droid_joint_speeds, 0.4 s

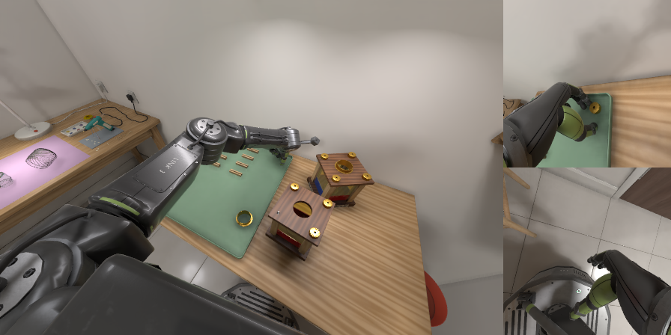R joints -35 14 -5 41 -92 8 -133, -63 -312 445, 37 52 -77, -38 -67 -64, 96, tips 15 -12 123, 21 106 124, 4 106 125, -13 107 122, -28 104 102. L joints 83 5 -112 52 59 -61 88, 661 75 870, 0 0 -100, -91 -40 0, 36, tips 15 -21 124, 23 -73 126, 7 -72 125, -10 -40 66, -21 -39 60. Torso joints 456. Base. Head 19 48. Camera 96 24 1424, 63 22 -74, 32 -95 0

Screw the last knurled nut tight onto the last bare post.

[0.00, 0.00, 0.00, 0.00, 0.00, 0.00, 0.00, 0.00, 0.000, 0.000, 0.000, 0.000, 0.000, 0.000, 0.000, 0.000, 0.000, 0.000, 0.000, 0.000, 0.000, 0.000, 0.000, 0.01, 0.02, 0.00, 0.10, -0.03, -0.04, 0.08, 0.63, 0.000, 0.000, 0.000, 0.000, 0.000, 0.000, 0.000, 0.000, 0.000, 0.000, 0.000, 0.000, 0.000, 0.000, 0.000, 0.000, 0.000, 0.000, 0.000, 0.00, 0.00]
